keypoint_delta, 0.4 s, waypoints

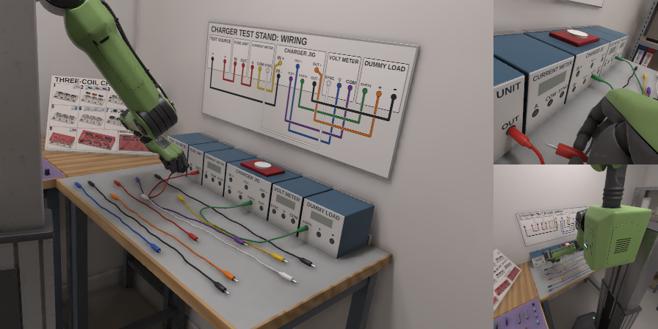R -174 479 1319, 24 93 27, 85 -7 -53, 1, tips 17 35 106, 19 57 108, 7 44 65, -10 42 58. Base. Camera 536, 3 31 95, 99 -11 0

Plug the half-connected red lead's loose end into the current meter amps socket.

R499499501504501498496501503t501503499i501496498m500500500r500500500 B499500417
